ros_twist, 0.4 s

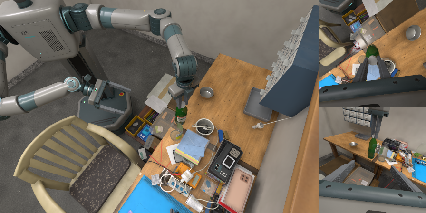R 508 371 193, 31 85 -42, 94 -35 0, 128. L 602 652 203, 0 0 -100, -34 94 0, 30. Camera 998 509 884, -51 4 -86, 20 98 -7

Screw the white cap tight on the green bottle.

right_twist: {linear: {x: -0.002, y: -0.004, z: 0.002}, angular: {x: 0.00, y: 0.00, z: 0.00}}
right_gripper: {position: 0.128}
left_twist: {linear: {x: -0.001, y: 0.000, z: -0.011}, angular: {x: 0.00, y: 0.00, z: 0.00}}
left_gripper: {position: 0.021}
